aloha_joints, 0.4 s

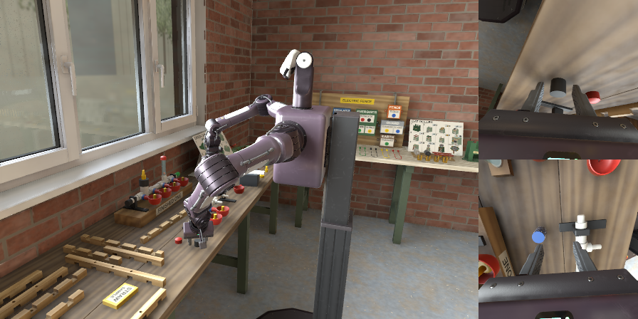R joints 105 42 -126 83 -66 14 40, 542 -296 117, 0 0 -100, -100 -1 0, 50. L joints 78 70 -122 116 -19 -7 62, 407 176 21, 28 -50 -82, 87 50 0, 48. Torso joints 740. Base. Camera -122 1257 692, 31 -91 -27, -95 -32 2
[1.359, 1.214, -2.121, 2.021, -0.328, -0.114, 1.078, 0.44, 1.832, 0.739, -2.196, 1.455, -1.148, 0.238, 0.697, 0.46, 0.740, 0.000, 0.000, 0.000]

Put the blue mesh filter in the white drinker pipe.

[1.349, 1.212, -2.124, 2.014, -0.313, -0.112, 1.069, 0.02, 1.833, 0.739, -2.196, 1.454, -1.148, 0.238, 0.697, 0.46, 0.740, 0.000, 0.000, 0.000]
